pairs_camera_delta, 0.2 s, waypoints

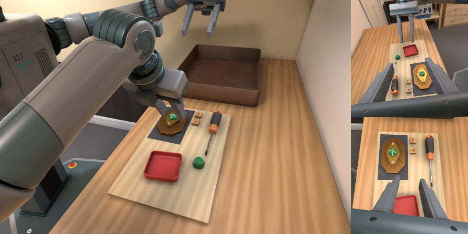R -8 -11 542, 25 40 88, 90 25 -37, 42. L 67 -271 674, -27 89 -37, -95 -17 28, 70. Base. Camera 1256, -2 -81 -58

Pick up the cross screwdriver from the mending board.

R: position x=+55 y=-8 z=+45 rotation rx=-0.6 ry=-2.9 rz=-2.0 grip=+7 | L: position x=+0 y=+0 z=+0 | base forward=+0 left=+0 turn_left=+0.0
